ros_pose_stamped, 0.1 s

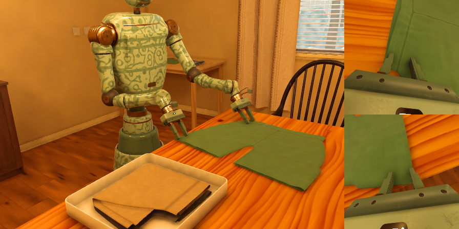R 489 -131 778, 64 -4 -76, -7 -100 0, 42. L 633 250 778, 64 -4 -76, -6 -100 0, 42. Base. Camera 1380 -1104 1332, -66 68 -32, 72 69 -3
right_pose: {position: {x: 0.4894, y: -0.1314, z: 0.7778}, orientation: {x: 0.939, y: -0.032, z: 0.343, w: 0.011}}
right_gripper: {position: 0.0420}
left_pose: {position: {x: 0.6331, y: 0.2504, z: 0.7784}, orientation: {x: 0.939, y: -0.028, z: 0.343, w: 0.011}}
left_gripper: {position: 0.0422}
base: {forward: 0.0000, left: 0.0000, turn_left: 0.000}

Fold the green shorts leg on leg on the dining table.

right_pose: {position: {x: 0.4894, y: -0.1271, z: 0.7744}, orientation: {x: 0.939, y: -0.032, z: 0.343, w: 0.011}}
right_gripper: {position: 0.0320}
left_pose: {position: {x: 0.6336, y: 0.2462, z: 0.7749}, orientation: {x: 0.940, y: -0.028, z: 0.340, w: 0.014}}
left_gripper: {position: 0.0322}
base: {forward: 0.0001, left: 0.0000, turn_left: 0.000}
